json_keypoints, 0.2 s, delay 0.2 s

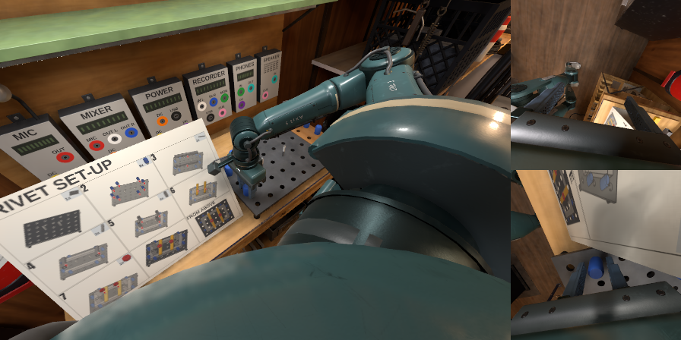R 336 -311 65, 0 0 -100, 99 -17 0, 37. L 272 309 213, 1 -1 -100, 100 -7 1, 110. Base. Head -49 48. Camera 81 -59 551, 44 -50 -74, -75 -66 0
{"right": {"points": [335.7, -311.5, 185.0, 307.6, -306.2, 65.0, 363.9, -315.8, 64.9]}, "left": {"points": [271.1, 309.9, 332.8, 337.2, 304.6, 213.5, 207.5, 313.7, 212.1]}, "base": [0.0, 0.0, 0.000], "head": [-0.850, 0.840]}

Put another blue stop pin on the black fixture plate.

{"right": {"points": [329.2, -342.0, 196.5, 302.0, -336.7, 76.3, 358.0, -347.7, 76.7]}, "left": {"points": [271.4, 309.7, 332.8, 337.5, 304.5, 213.5, 207.8, 313.6, 212.0]}, "base": [-0.2, 0.0, 0.000]}
